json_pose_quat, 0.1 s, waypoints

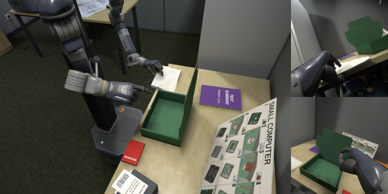R 379 -273 241, 22 44 -87, 96 8 28, 0, tips 33 78 94, 28 109 121, 6 40 64, -10 38 59, -22 37 54. L 339 129 11, 72 -36 -60, -64 -2 -77, 15, tips 15 -26 125, 16 -67 125, 6 -43 74, -10 -40 66, -21 -39 60. Base. Camera 654 -724 786, -31 61 -73, 93 37 -9
{"right": {"position": [0.379, -0.273, 0.241], "rotation": [0.064, -0.632, -0.732, -0.246], "gripper": 0.000, "thumb": [0.033, 0.078, 0.094], "index": [0.028, 0.109, 0.121], "middle": [0.006, 0.040, 0.064], "ring": [-0.010, 0.038, 0.059], "little": [-0.022, 0.037, 0.054]}, "left": {"position": [0.339, 0.129, 0.011], "rotation": [0.176, -0.581, 0.679, -0.413], "gripper": 0.015, "thumb": [0.015, -0.026, 0.125], "index": [0.016, -0.067, 0.125], "middle": [0.006, -0.043, 0.074], "ring": [-0.010, -0.040, 0.066], "little": [-0.021, -0.039, 0.060]}, "base": [0.000, 0.000, 0.000]}

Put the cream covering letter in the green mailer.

{"right": {"position": [0.379, -0.272, 0.241], "rotation": [0.063, -0.633, -0.732, -0.245], "index": [0.028, 0.110, 0.121], "ring": [-0.010, 0.037, 0.060], "little": [-0.021, 0.037, 0.054]}, "left": {"position": [0.337, 0.129, 0.013], "rotation": [0.176, -0.581, 0.679, -0.414], "gripper": 0.007, "thumb": [0.015, -0.031, 0.125], "index": [0.016, -0.062, 0.125], "middle": [0.006, -0.044, 0.074], "little": [-0.021, -0.040, 0.059]}}
